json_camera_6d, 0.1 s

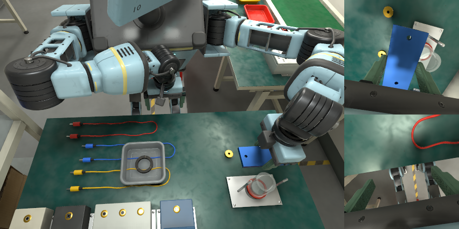R -26 -34 738, -2 55 84, -99 8 -8, 110. L 246 109 541, -3 55 84, 7 84 -54, 55. Base. Camera 644, 2 -55 -83
{"right": {"position": [-0.026, -0.034, 0.738], "rotation": [0.111, 0.832, -0.544, -0.994, 0.084, -0.075], "gripper": 0.110}, "left": {"position": [0.246, 0.109, 0.541], "rotation": [0.997, -0.042, 0.067, 0.072, 0.836, -0.544], "gripper": 0.055}, "base": [0.000, 0.000, 0.000]}

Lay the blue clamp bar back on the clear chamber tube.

{"right": {"position": [-0.027, -0.034, 0.738], "rotation": [0.111, 0.832, -0.544, -0.994, 0.084, -0.075], "gripper": 0.110}, "left": {"position": [0.247, 0.138, 0.505], "rotation": [0.998, -0.036, 0.060, 0.063, 0.832, -0.552], "gripper": 0.050}, "base": [0.000, 0.000, 0.000]}
